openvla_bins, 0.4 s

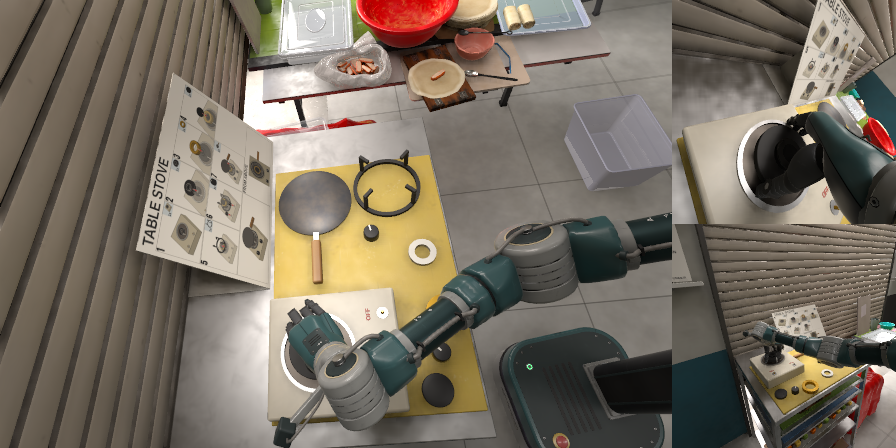R -38 232 660, 9 46 88, -64 -66 41, 96, tips 24 -7 124, 21 115 120, 3 112 121, -13 110 119, -29 119 91. Base. Camera 1622, -12 -45 -88

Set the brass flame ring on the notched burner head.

162 106 118 103 100 119 254 128 131 129 128 123 131 128 125 131 128 123 131 129 125 132 128 128 128
